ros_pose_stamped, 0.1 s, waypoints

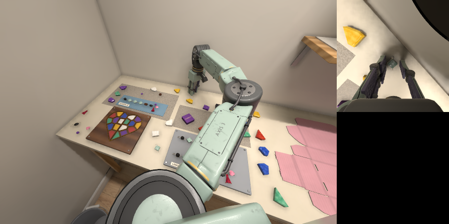R 808 -300 801, 0 0 -100, 28 -96 0, 34. Base. Head -11 49. Camera 233 -15 1290, 65 -13 -75, -20 -98 0
pose: {position: {x: 0.8085, y: -0.2998, z: 0.8009}, orientation: {x: 0.990, y: 0.140, z: -0.001, w: 0.001}}
gripper: {position: 0.0344}
base: {forward: 0.0000, left: 0.0000, turn_left: 0.000}
head: {pan: -0.198, tilt: 0.847}

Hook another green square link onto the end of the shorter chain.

pose: {position: {x: 0.8084, y: -0.3000, z: 0.8018}, orientation: {x: 0.991, y: 0.136, z: 0.003, w: 0.002}}
gripper: {position: 0.0194}
base: {forward: -0.0003, left: 0.0004, turn_left: 0.000}
head: {pan: -0.181, tilt: 0.843}
